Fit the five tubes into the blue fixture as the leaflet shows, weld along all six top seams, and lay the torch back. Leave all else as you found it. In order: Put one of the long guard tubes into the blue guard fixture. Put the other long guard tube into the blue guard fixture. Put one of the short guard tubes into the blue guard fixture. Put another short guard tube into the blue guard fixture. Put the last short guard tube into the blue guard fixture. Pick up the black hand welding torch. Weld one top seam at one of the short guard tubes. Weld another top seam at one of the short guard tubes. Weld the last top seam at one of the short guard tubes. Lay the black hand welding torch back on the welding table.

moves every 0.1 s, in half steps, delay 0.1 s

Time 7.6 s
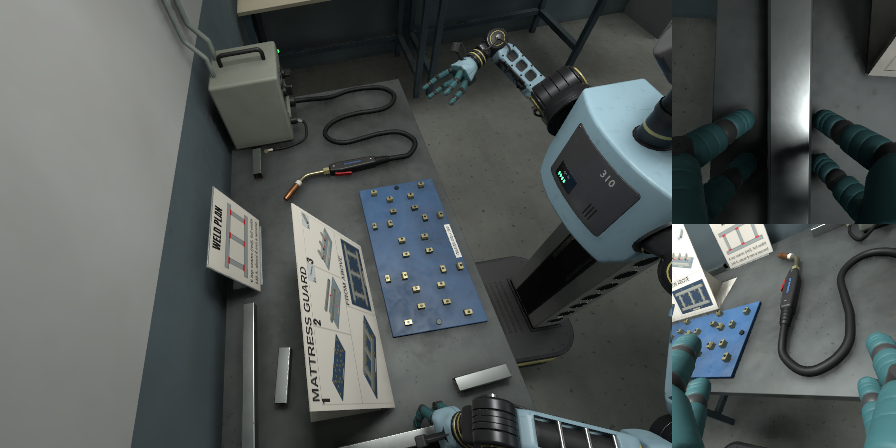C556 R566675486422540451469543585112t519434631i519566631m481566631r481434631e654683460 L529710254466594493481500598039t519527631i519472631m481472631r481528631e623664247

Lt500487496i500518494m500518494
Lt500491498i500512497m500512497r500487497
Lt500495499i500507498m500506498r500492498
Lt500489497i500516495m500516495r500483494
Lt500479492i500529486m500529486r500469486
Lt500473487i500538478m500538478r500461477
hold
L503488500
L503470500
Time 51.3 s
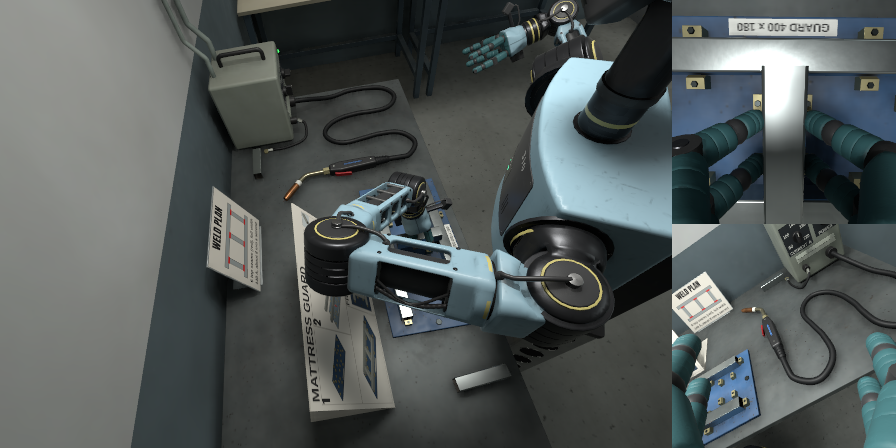C556 R582643478409540496515543589112t519434631i519566631m481566631r481434631e646649410 L537696368525597503514500401024t519520630i519480630m481480630r481520630e489606309

L496510498
L493506498
L495502496
L498502497
L500508497500500503500
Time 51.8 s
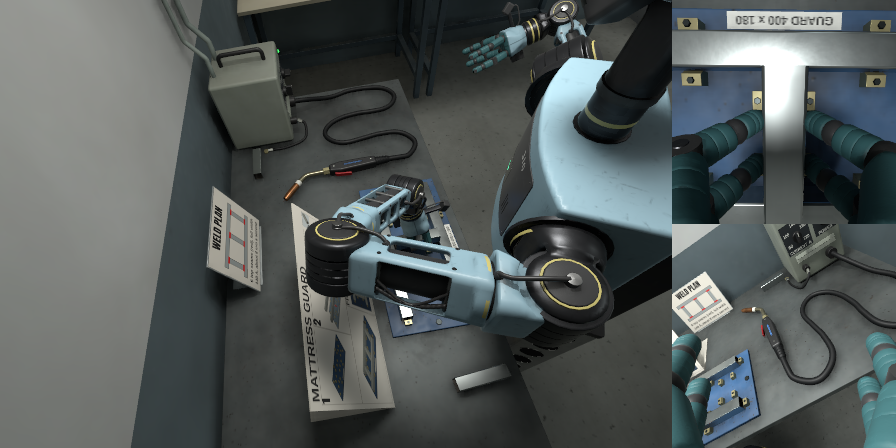C556 R582643478409540496515543589112t519434631i519566631m481566631r481434631e646649410 L536698368525597503514500401024t519520630i519480630m481480630r481520630e490607309

L503514498499500506500
L506520498499500508500
L506522498500500510500
L506524498500500510500
L506522498500500507500
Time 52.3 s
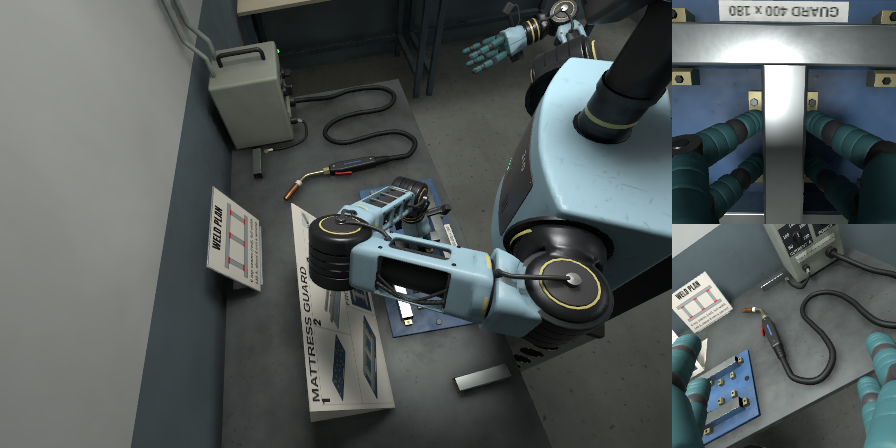C556 R582643478409540496515543589112t519434631i519566631m481566631r481434631e646649410 L537703368519598503514500401024t519520630i519480630m481480630r481520630e491608312

L504518499499500506500
L503516498
hold
hold
hold
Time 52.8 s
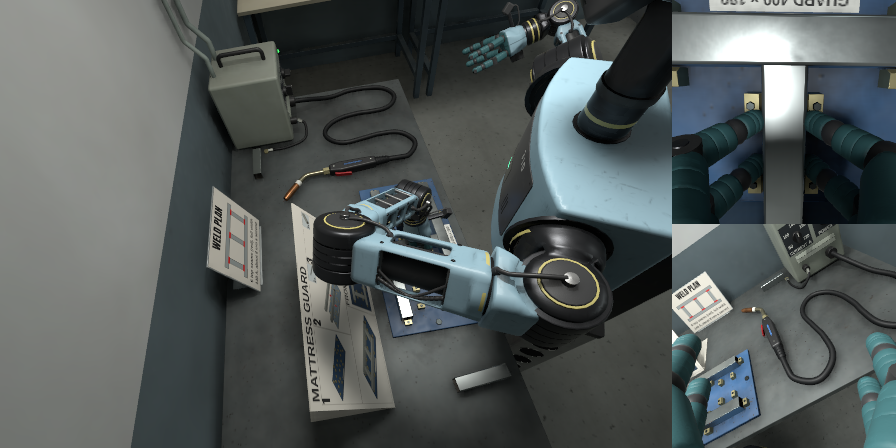C556 R582643478409540496515543589112t519434631i519566631m481566631r481434631e646649410 L537706368517599502514500401025t518521630i519479630m481479630r481521630e492609314

hold
L503500498t500494498i500511496m500510496r500490497
Lt500501500i500501500m500501500r500501500
L503498498t500502500i500498500m500498500r500502500
Lt500504500i500496500m500496500r500504500
Lt500509500i500490500m500490500r500509500
Li500490500m500490500r500509500
Lt500506501m500493501
Li500497501r500503501
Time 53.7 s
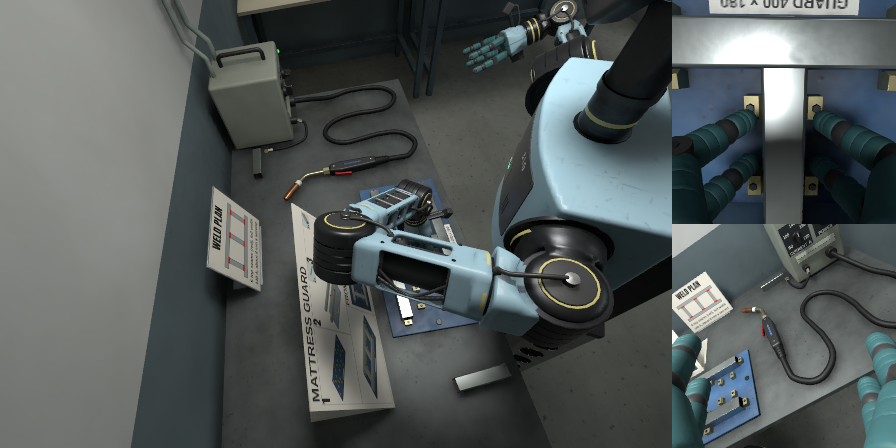C556 R582643478409540496515543589112t519434631i519566631m481566631r481434631e646649410 L537706368517599502514500401044t518530630i519470631m481470630r481530630e492609314

Lr500502501
hold
L500490497
L500476497
L500454497
L500430497
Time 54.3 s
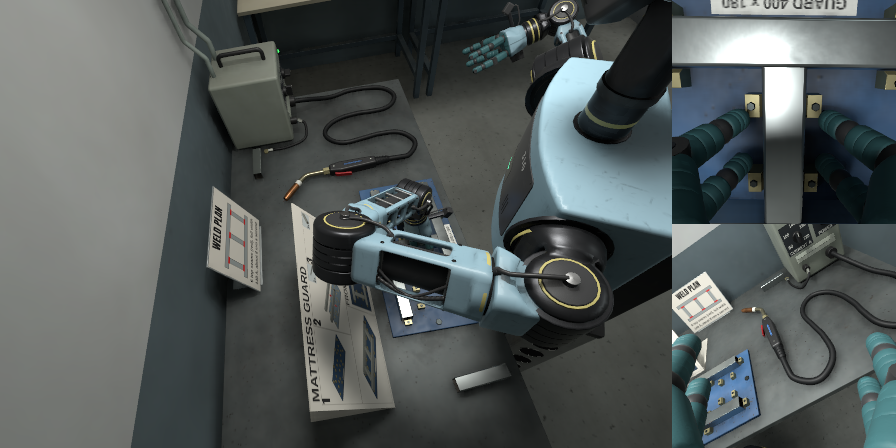C556 R582643478409540496515543589112t519434631i519566631m481566631r481434631e646649410 L537704368517599502514500401047t518532631i519468632m481468631r481532631e491609314

L502418499
L502420499
L500440497500500500500
L500466497
hold
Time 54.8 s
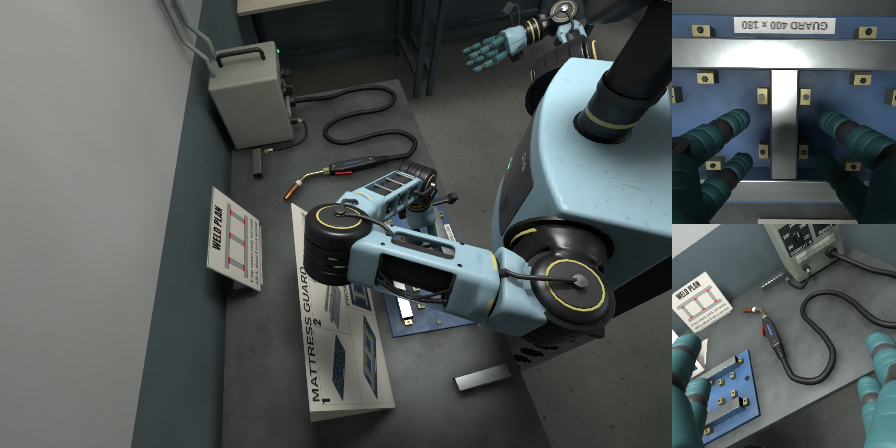C556 R582643478408540496515543589112t519434631i519566631m481566631r481434631e646649410 L537689368517599503514500401047t518532631i519468632m481468631r481532631e490600310

hold
hold
hold
B500499504
B499496511
B498493519
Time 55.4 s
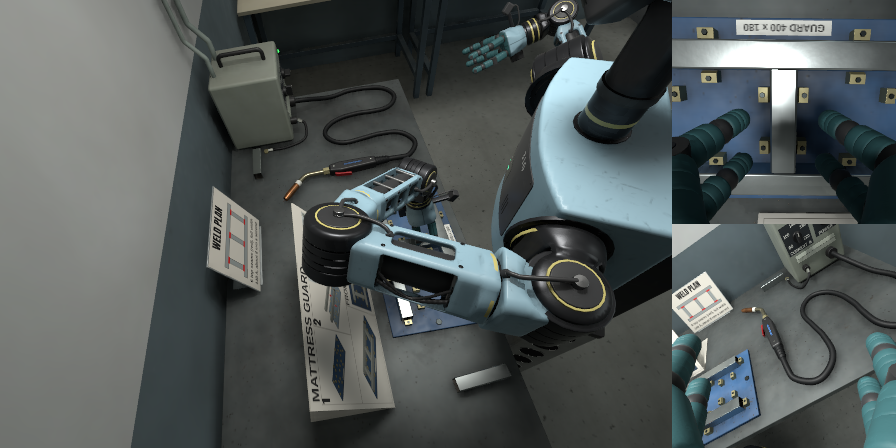C556 R582643478409540496515543589112t519434631i519566631m481566631r481434631e646649411 L537687368517599502515500401047t518532631i519468632m481468631r481532631e490599310

B497490527
B497488535
B497485542
B496482549
B496480556
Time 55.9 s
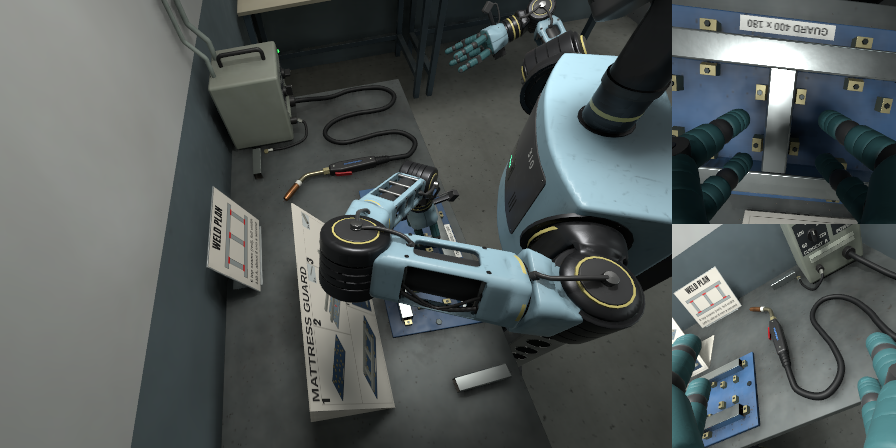C556 R570643481410540486505543590112t519434631i519566631m481566631r481434631e641649421 L537687367517599504526500403047t518532631i519468632m481468631r481532631e497599303

B495478562
B495476566
B495475571
B495474575
B494472579
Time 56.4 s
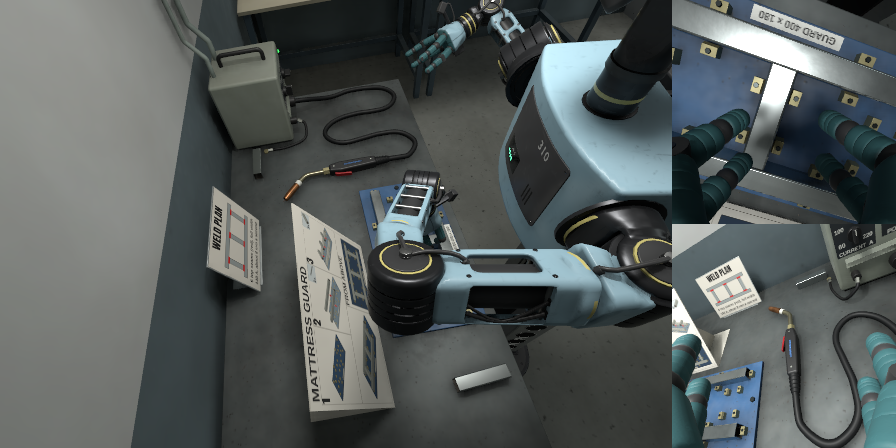C556 R539643482417540462481543588112t519434631i519566631m481566631r481434631e621649445 L538687363515599509550500413047t518532631i519468632m481468631r481532631e518599290

B494471581
B495470583
B495470583
B494470584
B494470583
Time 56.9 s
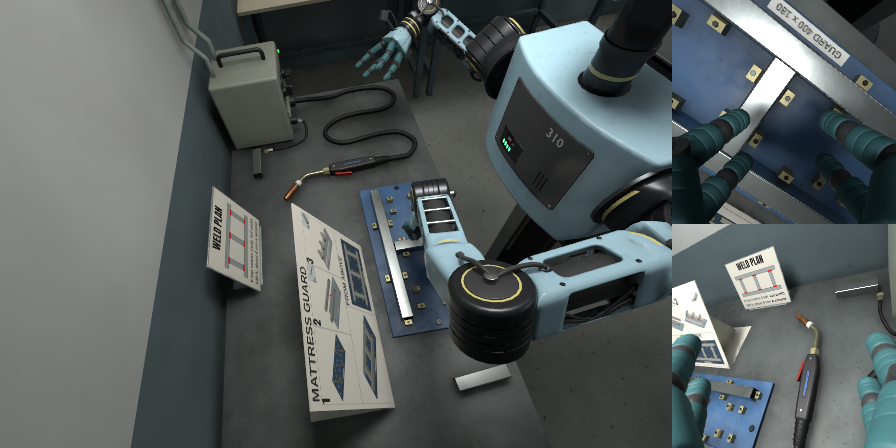C556 R509643474430540441457543580112t519434631i519566631m481566631r481434631e600649460 L540687360512599512572500430047t518532631i519468632m481468631r481532631e538599284

B494471582
B495472580
B495473577
B495474573
B495475569
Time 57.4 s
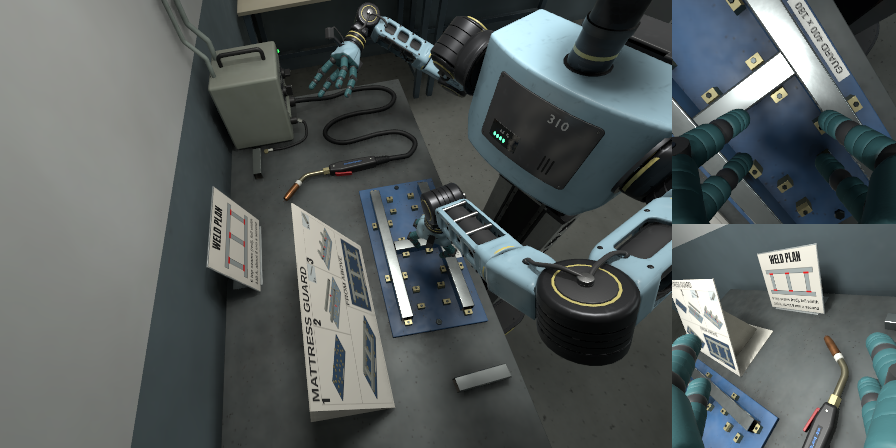C556 R479643456451540423435543563112t519434631i519566631m481566631r481434631e571649470 L543687357508599515589500455047t518532631i519468632m481468631r481532631e564599284

B495477564
B495479558
B496482551
B497484545
B497487538
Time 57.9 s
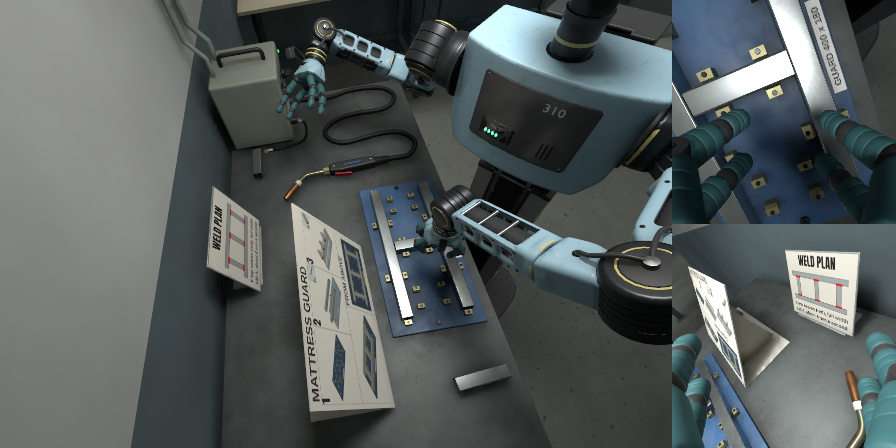C556 R459643436472540413422543545112t519434631i519566631m481566631r481434631e543649472 L546687355504599517598500479047t518532631i519468632m481468631r481532631e585599290

B497489531
B498492523
B499495515
hold
hold
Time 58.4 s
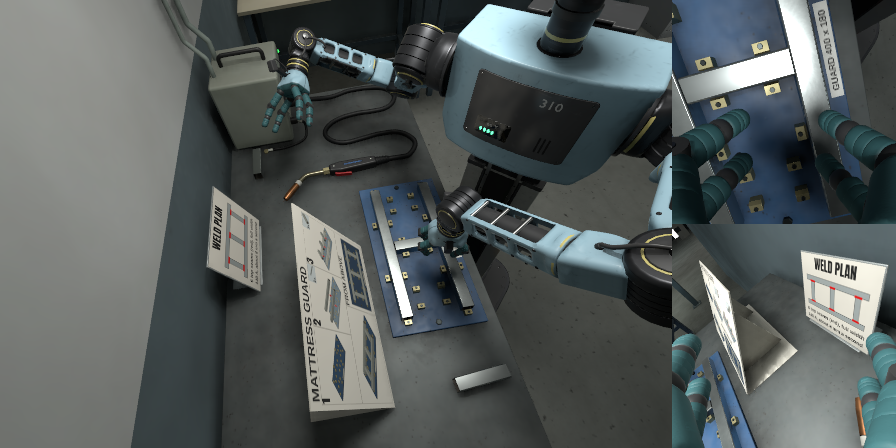C556 R453643427479540411418543538112t519434631i519566631m481566631r481434631e536649471 L547687355502599517599500488047t518532631i519468632m481468631r481532631e591599293

L503498500
hold
hold
hold
hold
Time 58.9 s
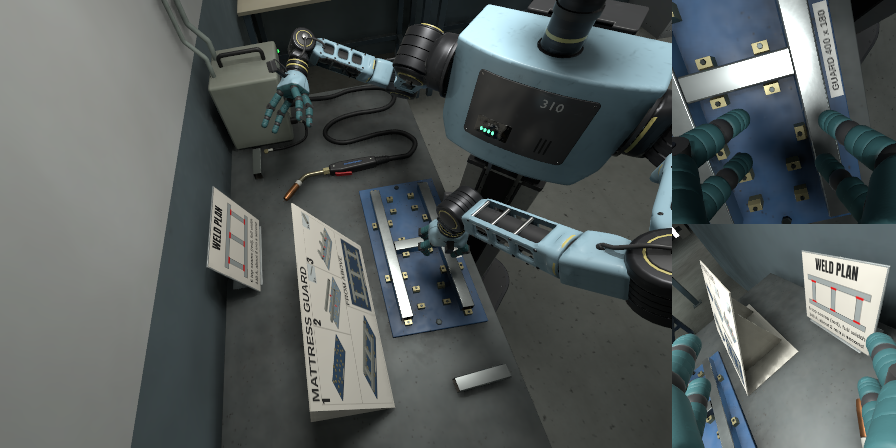C556 R453643427480540411418543538112t519434631i519566631m481566631r481434631e535649471 L547687355502599517599500488047t518532631i519468632m481468631r481532631e591599293

hold
L503498500
L494494505504492502500e506514495
Re498500501 L478484507513476508500e525532484
L457470499522452513500e552560472
L441458477529428516500e580582464
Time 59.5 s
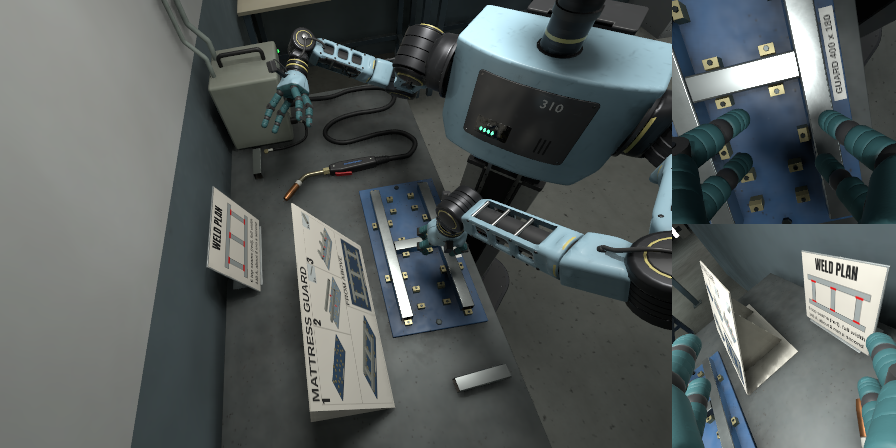C556 R453643427480540411418543538112t519434631i519566631m481566631r481434631e535649471 L545686355500598520600501492047t518532631i519468632m481468631r481532631e592601292

L434458437535402517500e610606467
L444468383535380514500e637616477
L474490323532362506500e665614491
L519516275523352498500e680600509
L572538249515352489500e679574525
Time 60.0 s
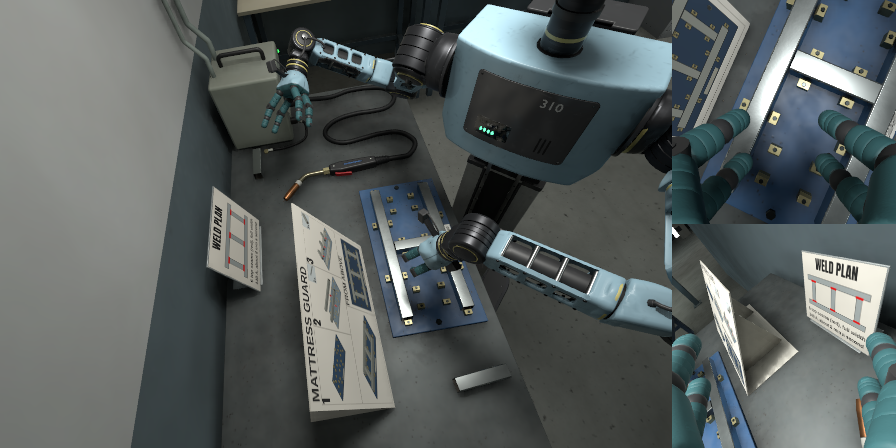C556 R453643427480540411418543538112t519434631i519566631m481566631r481434631e535649471 L532678339471590531579504561047t518532631i519468632m481468631r481532631e616622286

L616552252504360485500e669544535
L640550278497378482500e644520538
L636540324490404483500e614502533
L607526379489434485500e578496525
L565514433491464492500
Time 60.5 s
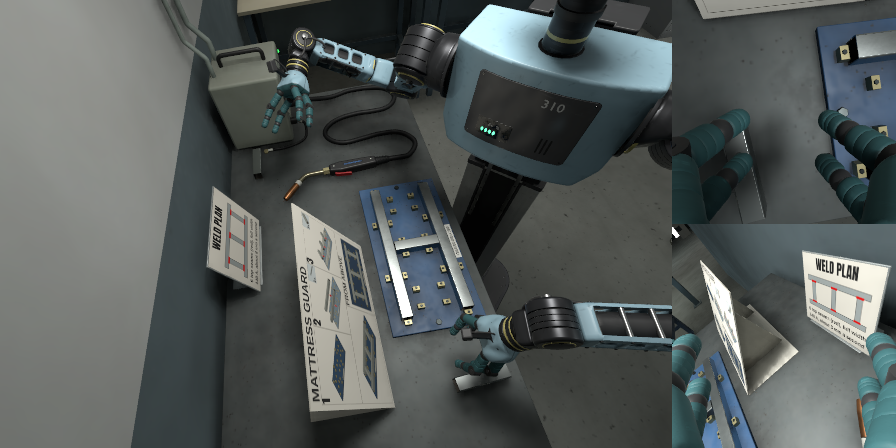C556 R454643427480540411418543538112t519434631i519566631m481566631r481434631e535649471 L552687290462593502494496600047t518532631i519468632m481468631r481532631e649631292

L529504472496484495500
hold
hold
hold
L503504500
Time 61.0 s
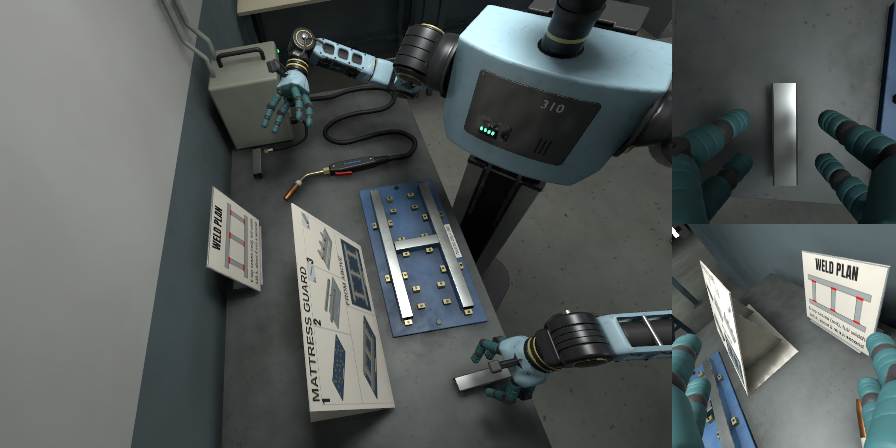C556 R453643427480540411418543538112t519434631i519566631m481566631r481434631e535649471 L561689281467594493478499598047t518532631i519468632m481468631r481532631e655631294

L503528500498498501500
L501554502498496501500
L501570502
L502572503
L503562500
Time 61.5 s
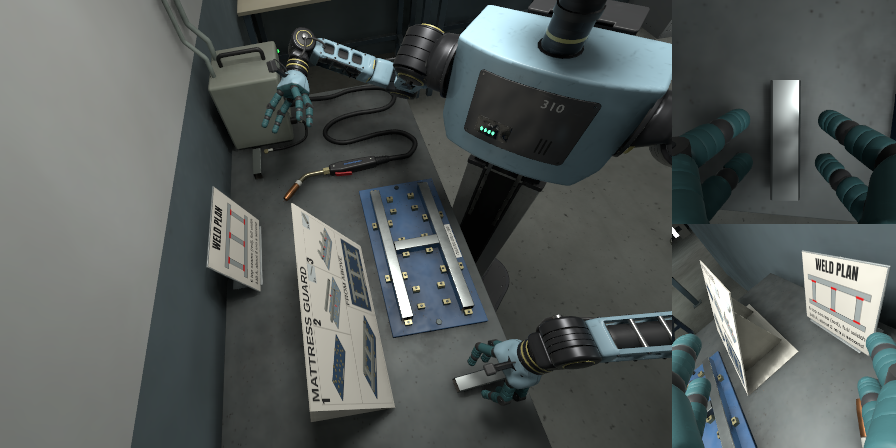C556 R453643427479540411418543538112t519434631i519566631m481566631r481434631e535649471 L560699281467594492477500597047t518532631i519468632m481468631r481532631e654634295

L503552500
L503542500
L502534503
L501522502
hold
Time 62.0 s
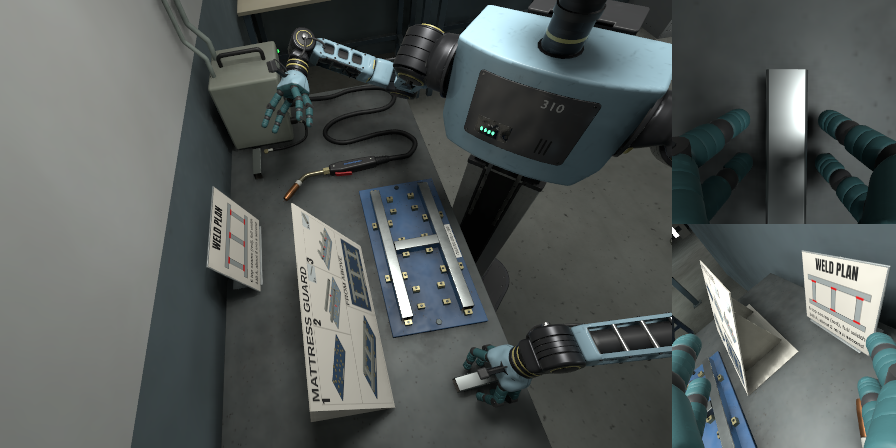C556 R453643427479540411418543538112t519434631i519566631m481566631r481434631e535649471 L561708281467594492477500597047t518532631i519468632m481468631r481532631e652637296

hold
L503500500
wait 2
L504500502500496500500t500495500i500506500m500505500r500495500
L507500502
L506498501498496501500m500505500r500495500
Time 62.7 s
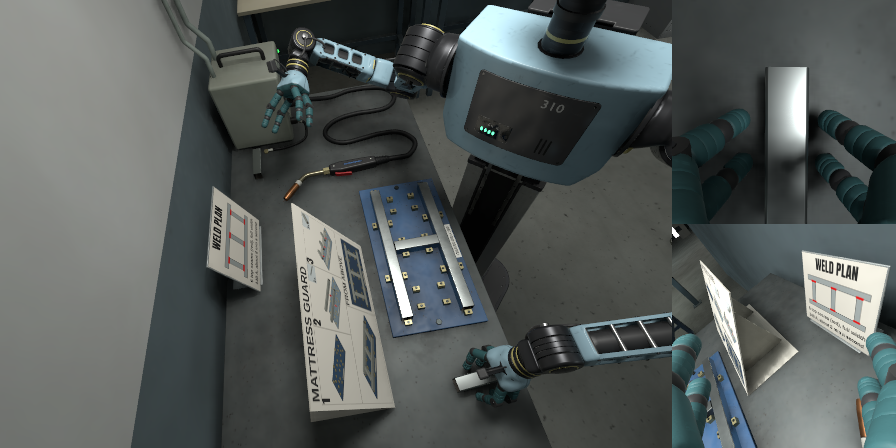C556 R453643427479540411418543538112t519434631i519566631m481566631r481434631e535649471 L561709281467594492476500597042t518529631i519471632m481470631r481530631e652638297

Lt500497500i500505499m500505499r500495499
Lt500492498i500512497m500512497r500488497
L501500502t500499500i500500499m500501500r500499500
Li500497500
Lt500504501i500495501m500495501r500504501
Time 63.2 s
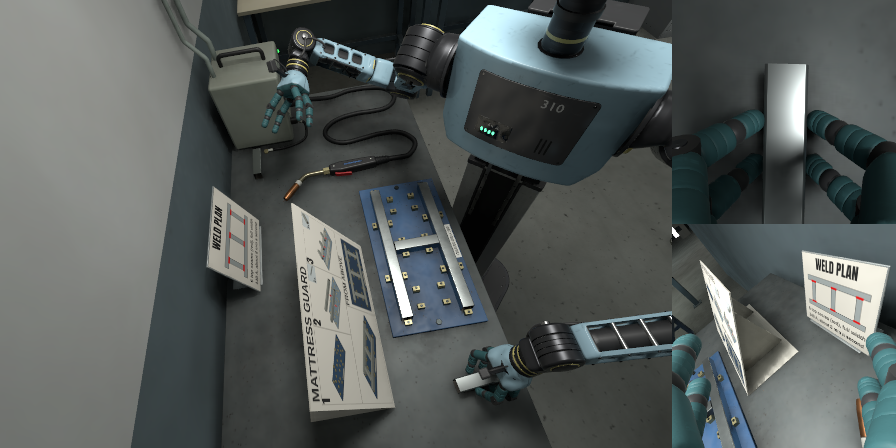C556 R453643427479540411418543538112t519434631i519566631m481566631r481434631e535649471 L561709281466594490474501597030t518524631i519478630m481477630r481523630e653638297

Lt500502500
Lt500495500i500504500m500505500r500495500
Lt500495500i500505500m500505500r500495500
Lt500495500i500505500m500505500r500495500
Lt500499500i500505500m500505500r500495500
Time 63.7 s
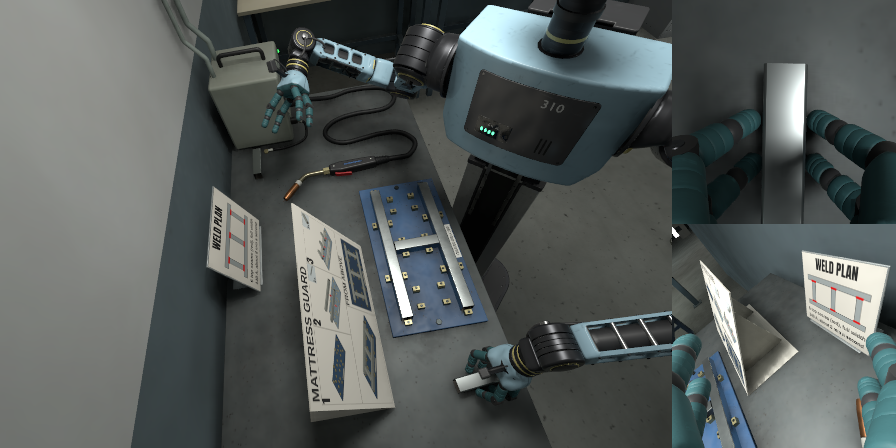C556 R453643427479540411418543538112t519434631i519566631m481566631r481434631e535649471 L561709281466594491475501597029t518523631i519477631m481477631r481523631e653638297

Lt500496499i500505499m500506499r500495499
Lt500490497i500513495m500514495r500486495
Lt500485494i500521491m500522491r500478491
Lt500485494i500522491m500523490r500478490
L503494500t500486495m500522491r500478491
L503474500
L501448502
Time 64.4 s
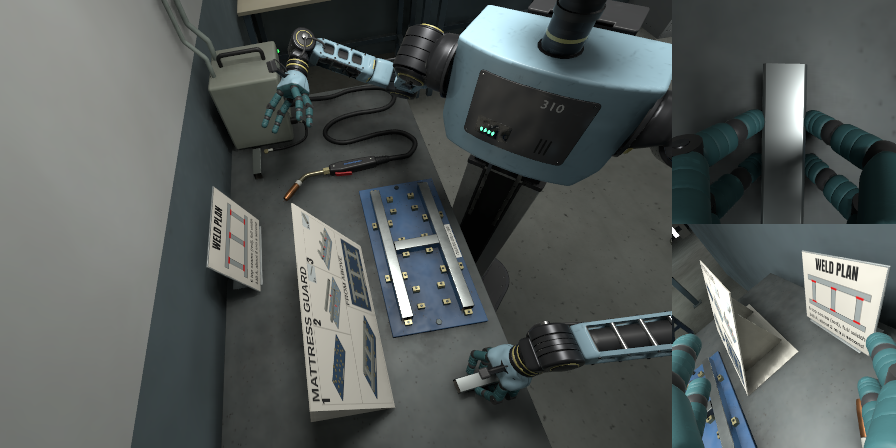C556 R453643427480540411418543538112t519434631i519566631m481566631r481434631e535649471 L561709281466594491475501597024t518520630i519480631m481480631r481520631e653638297

L497420512500502500500
L488402528500504500500
L477408557500506503500
L464428583500506503500
L455452605499506506500
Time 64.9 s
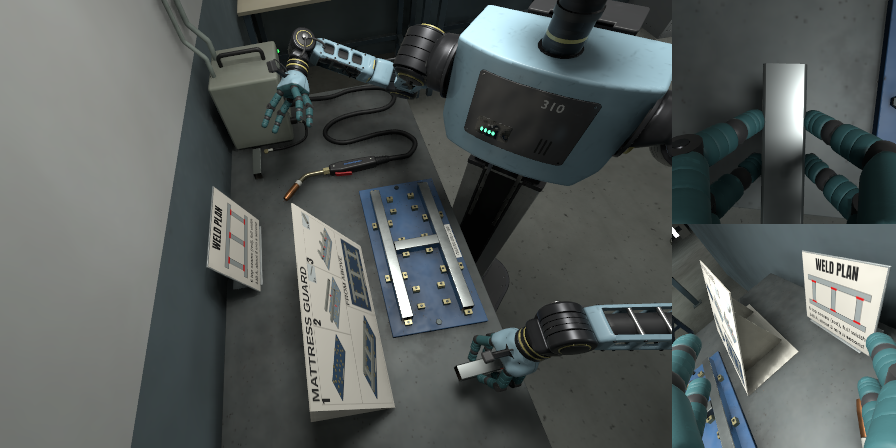C556 R453643427479540411418543538112t519434631i519566631m481566631r481434631e535649471 L559692287465593491477501597024t518520630i519480631m481480631r481520631e654633295

L450472614499506506500
L449486617499506506500
L450496618501506504500
L451504620501508504500
L452510617501508504500
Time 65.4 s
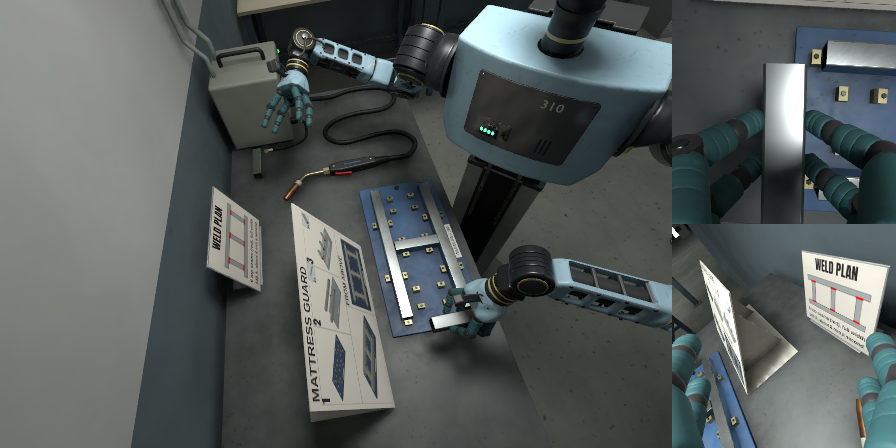C556 R453643427479540411418543538112t519434631i519566631m481566631r481434631e535649471 L548688312462592492481501598024t518520630i519480631m481480631r481520631e644640296

L457520604501506504500
L465528585501506504500
L479534553
L492536526
L500526507
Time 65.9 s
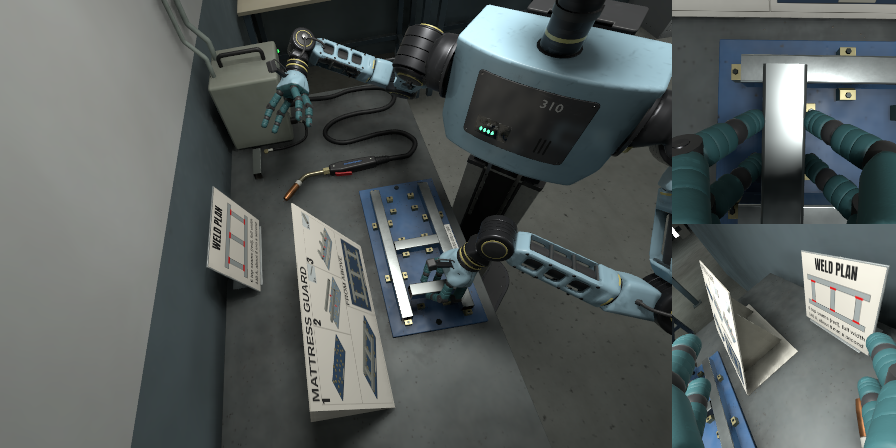C556 R453643427480540411418543538112t519434631i519566631m481566631r481434631e535649471 L540694330460591493485500599024t518520630i519480631m481480631r481520631e631650302

L502512503
hold
hold
hold
L506504501
L506510501
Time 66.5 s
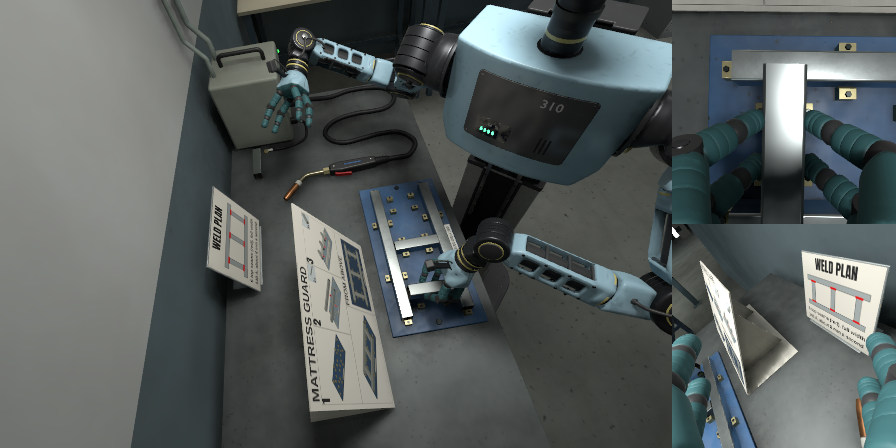C556 R453643427480540411418543538112t519434631i519566631m481566631r481434631e535649471 L540696331459591494485500599024t518520630i519480631m481480631r481520631e632651302

L506514501500498503500
L506512501
L508508501
L510504503500500500500
L508504501
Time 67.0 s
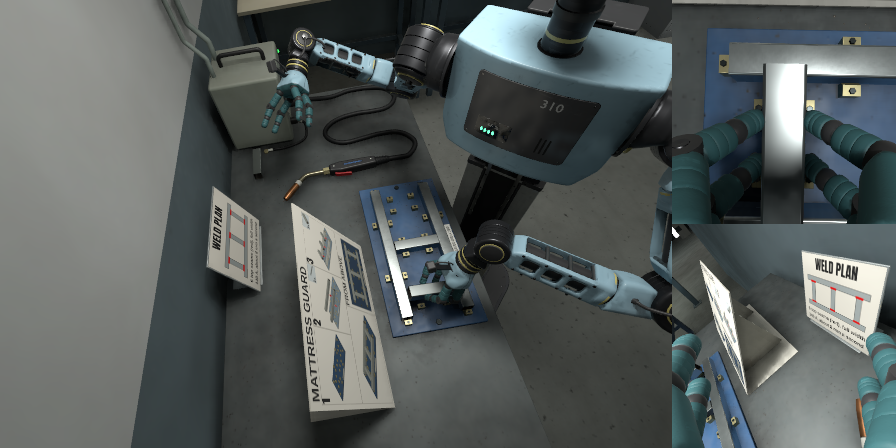C556 R453643427480540411418543538112t519434631i519566631m481566631r481434631e535649471 L540698331458591493484500599024t518520630i519480631m481480631r481520631e633651303

L506504501
L503508500500500497500
L502512499501500494500
L499520498501500492500
L499524498502500489500
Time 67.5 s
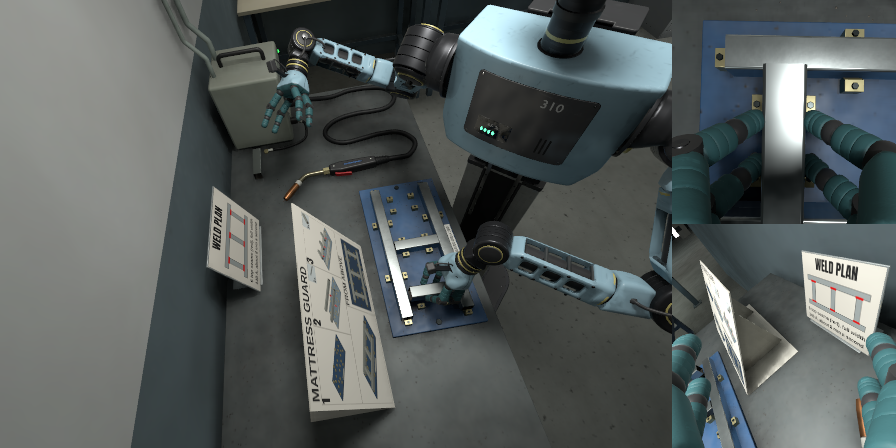C556 R453643427480540411418543538112t519434631i519566631m481566631r481434631e535649471 L541701331461592494485500599024t518520630i519480631m481480631r481520631e632652303

L497524500501500492500
L499522498501500492500
L500518500
L503514500
L503508500
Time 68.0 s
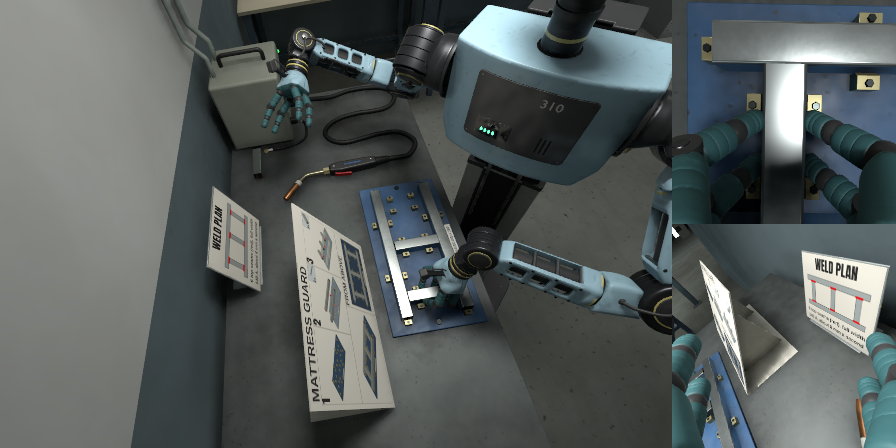C556 R453643427479540411418543538112t519434631i519566631m481566631r481434631e535649471 L540706331466594495485500599024t518520630i519480631m481480631r481520631e629652304

hold
hold
R496506505502514493500t500506500i500494500m500494500r500506500 Lt500490497i500517494m500517493r500484494
R490512510505528486500t500512500i500488500m500488500r500512500 Lt500497499i500506498m500506498r500494498
R483520515507538482500t500512500 Lt500501500i500499500m500499500r500501500
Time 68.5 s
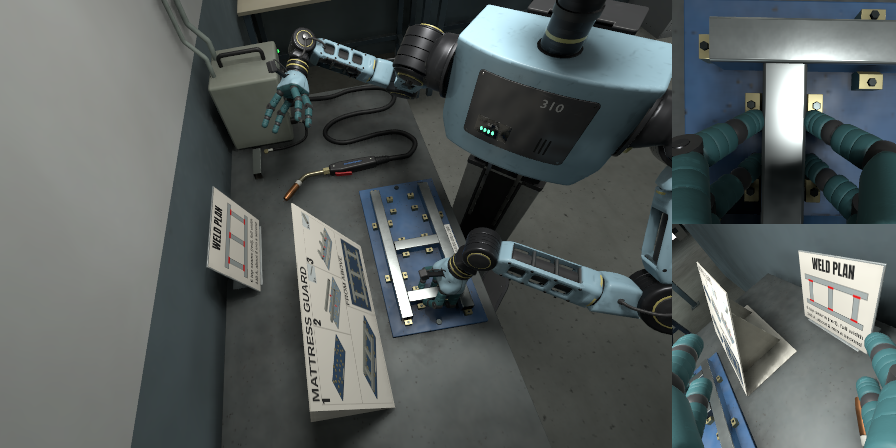C556 R452644428475542413422545544104t519440632i519560632m481560632r481440632e537649471 L540706331466594494485500599025t518521630i519479631m481479631r481520631e629653304

R480524517507542482500t500511500i500489500m500489500r500511500 L503496500t500503500i500497500m500497500r500503500
R477526519509544481500t500511500i500489500m500489500r500511500 L503482500t500505500i500495500m500495500r500505500
R475526521509544481500t500511500i500489500m500489500r500511500 L502464499t500511500i500489500m500489500r500511500
R474528522509544481500t500511500i500490500m500490500r500510500 L502438499t500509500i500491500m500491500r500509500
R474528522509544481500t500511500i500490500m500490500r500510500 L502420499t500505500i500494500m500494500e492488489
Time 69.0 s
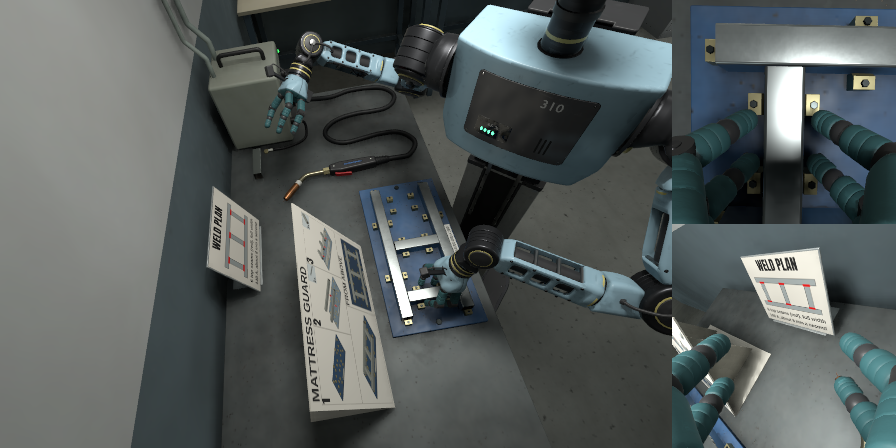C556 R447649432458551425444551566073t519456631i519546632m481546632r481454632e541649471 L540703331466594495485500599041t518529631i519472631m481471631r481528631e629652304

R474528522509544481500t500510500i500489500m500489500r500511500 L503416500m500498500
R474528522509544481500t500505500i500490500m500490500r500510500 L503424500
R472530523509544481500t500503499i500496499m500496499r500504499 L500450500
R471530521507544480500t500504499i500496499m500496499r500504499
R471530521509546481500t500511498i500486497m500486497r500514497
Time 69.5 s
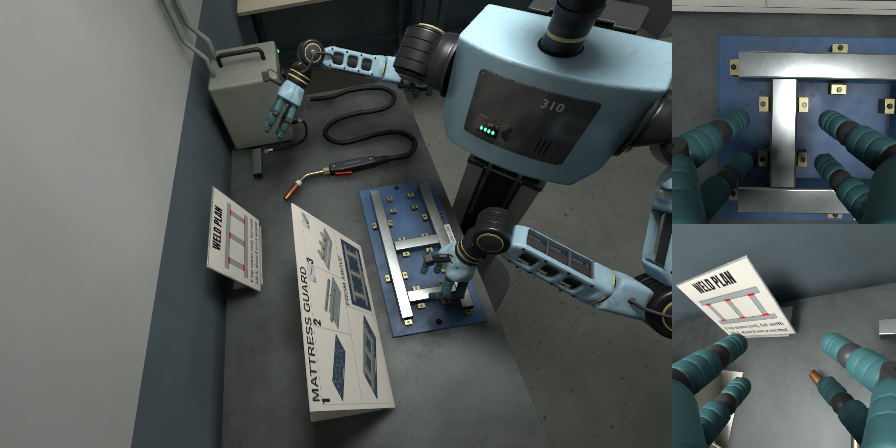C556 R440656437445562444476553582050t519467631i519534631m481534631r481466631e543647472 L540688331466594495485500599047t518532631i519468631m481468631r481532631e627649301

R471528521509546481500t500503499i500494499m500494499r500506499 L503498500
R471528521509544481500t500497501i500502501m500502501r500498501
R471530521509544481500i500506501m500506501r500494501
R471530521510544480500t500496501
R471530521510544480500
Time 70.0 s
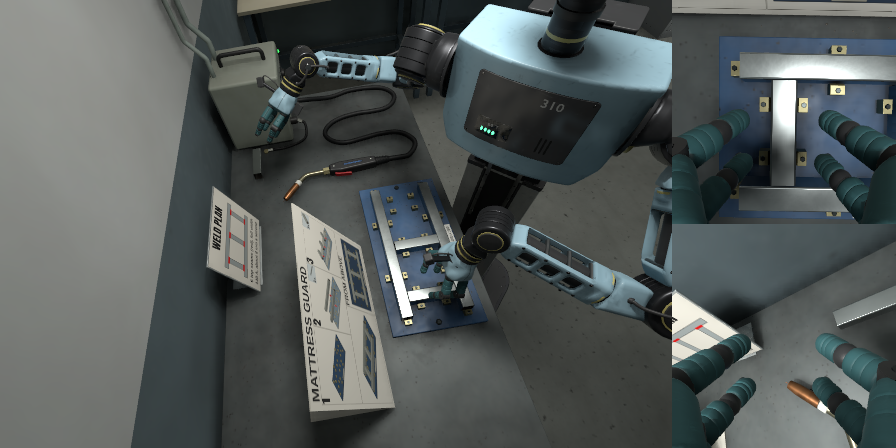C556 R432664443440574470516548586046t519469631i519531631m481531631r481469631e537645474 L540687331466594495485500599047t518532631i519468631m481468631r481532631e627649301

R471530521509544478500
R468530521509544481500
R468530521509544481500
R468528521509544481500
R471528521510544480500e436500487
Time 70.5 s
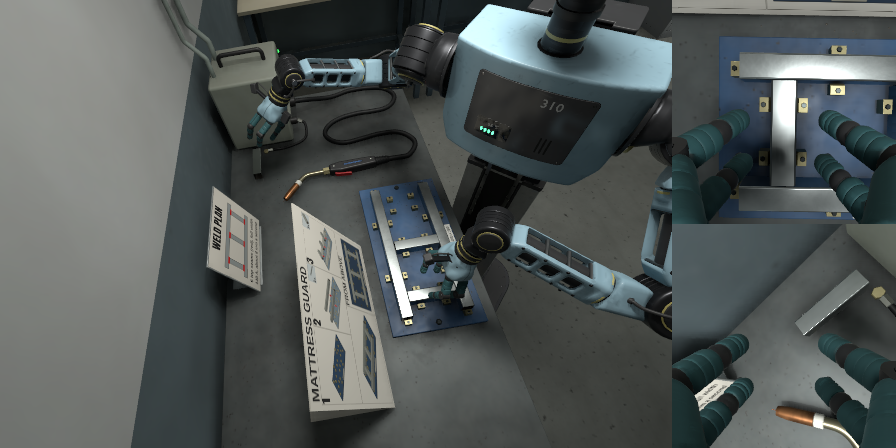C556 R425672448446584493549538578048t519468631i519532631m481532631r481468631e526644474 L540687331466594495485500599047t518532631i519468631m481468631r481532631e627649301

R471528521510544480500
R471530521509546481500
R469530522509546481500
R471528521509544481500
R470528520509542478500
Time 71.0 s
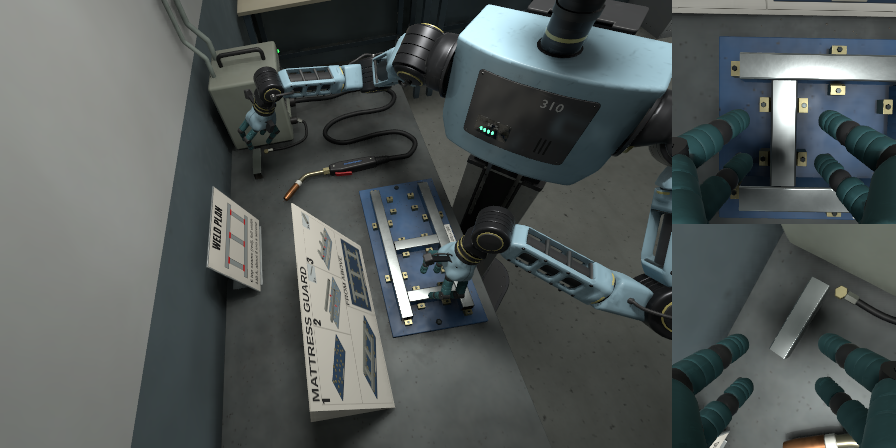C556 R418679453461591514577524559048t519468631i519532631m481532631r481468631e511643471 L540687331466594495485500599047t518532631i519468631m481468631r481532631e627649301

R470528520507542480500
R470530520507544480500e424460481
R473528520509544481500e425456478
R474528519509544481500
R477524517508540484500
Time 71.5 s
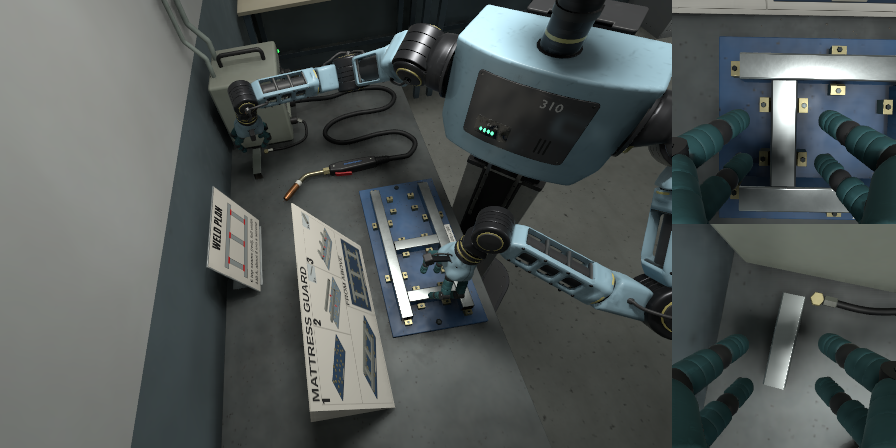C556 R413685457481594528594509534048t519468631i519532631m481532631r481468631e498637467 L540687331466594495485500599047t518532631i519468631m481468631r481532631e627649301

R483522515507536485500
R490512510506524491500
hold
hold
hold
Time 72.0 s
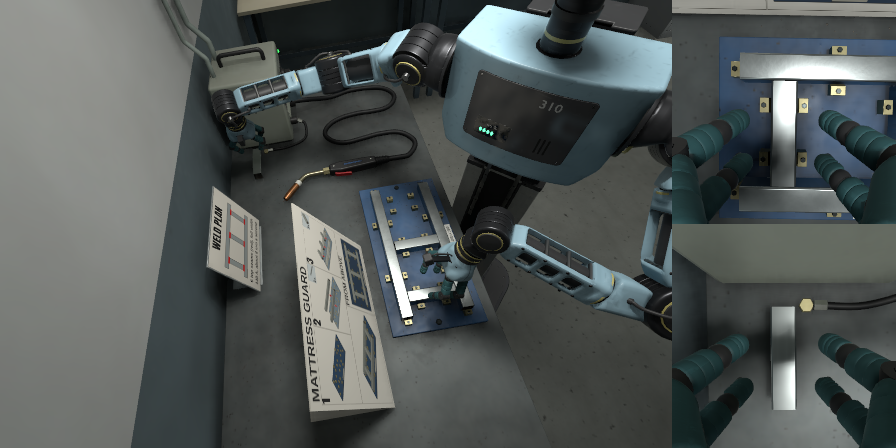C556 R410689460495594534599500515048t519468631i519532631m481532631r481468631e487632460 L540687331466594495485500599047t518532631i519468631m481468631r481532631e627649301

hold
hold
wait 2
R506496501
hold
hold
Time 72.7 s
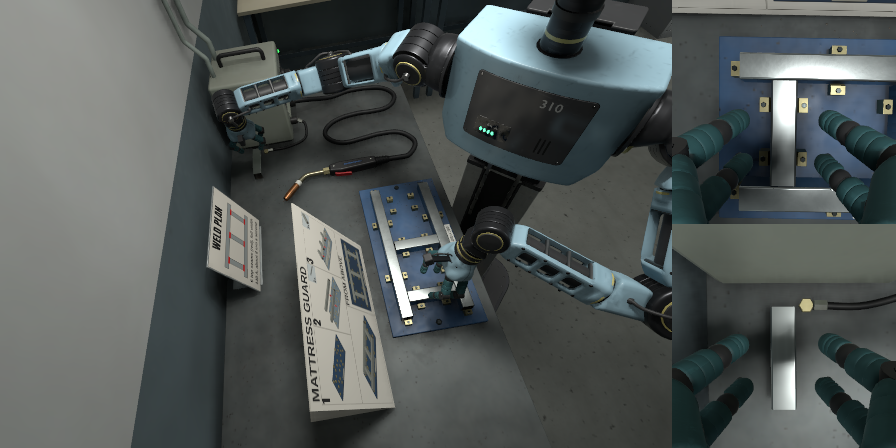C556 R410689460495594534599500515048t519468631i519532631m481532631r481468631e487632460 L540687331466594495485500599047t518532631i519468631m481468631r481532631e627649301

hold
hold
R501526502
R500554500
R498572501
R500570500
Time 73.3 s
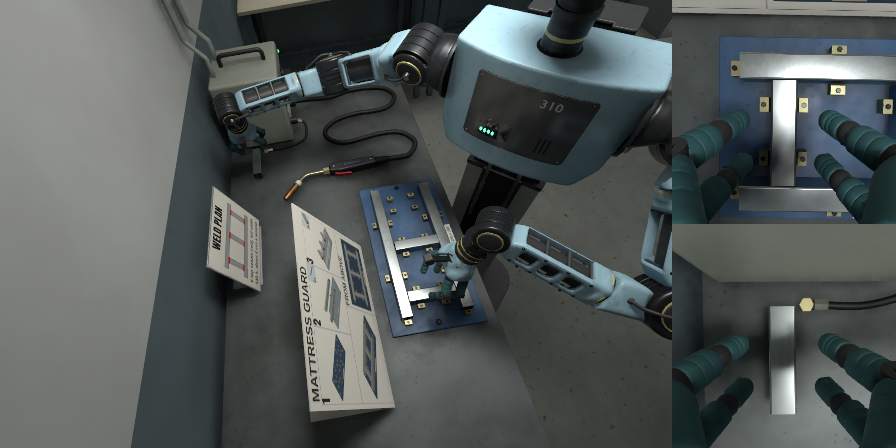C556 R410693460495594534599500515048t519468631i519532631m481532631r481468631e487633459 L540687331466594495485500599047t518532631i519468631m481468631r481532631e627649301

R500560500
R503548500
R503538500
R503532500e493502488
hold
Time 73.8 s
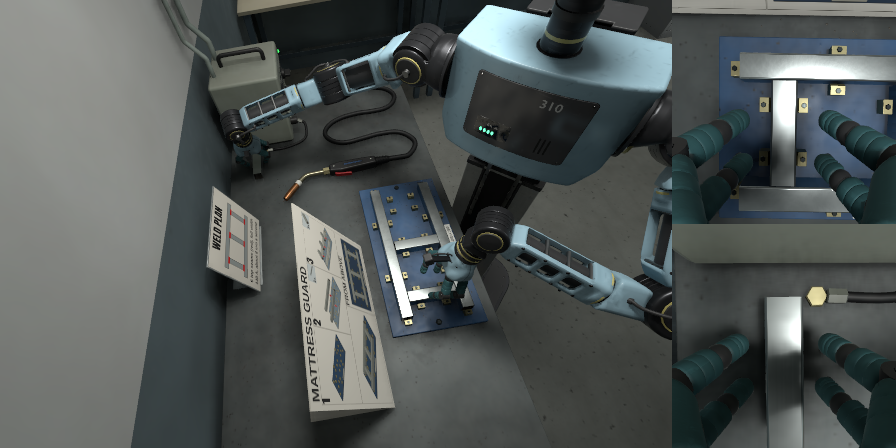C556 R409706460495594534599500515048t519468631i519532631m481532631r481468631e486636454 L540687331466594495485500599047t518532631i519468631m481468631r481532631e627649301

R502508499
hold
R503498500
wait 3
Rt500506500i500494500m500494500r500506500
Rt500512500i500488500m500488500r500512500
